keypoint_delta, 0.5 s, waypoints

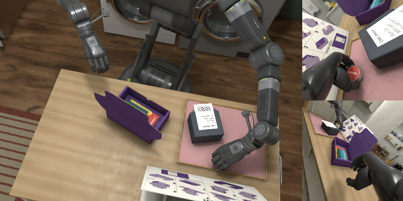R -149 1027 724, 12 97 -23, 47 -26 -84, 30, tips 15 24 124, 21 69 125, 4 69 125, -12 70 122, -28 72 109. L 339 1140 379, 0 100 -4, 95 1 30, 47, tips 15 -13 124, 21 -75 126, 3 -75 126, -13 -69 122, -28 -88 110. Base. Camera 1988, 4 87 48, 100 -5 0

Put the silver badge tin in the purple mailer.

R500500501500500499500500499t500500500i500499500m500499500l500500500 L454419535483500498513500501t501486498i500509499m500505499r500499500l500499500 B500500500
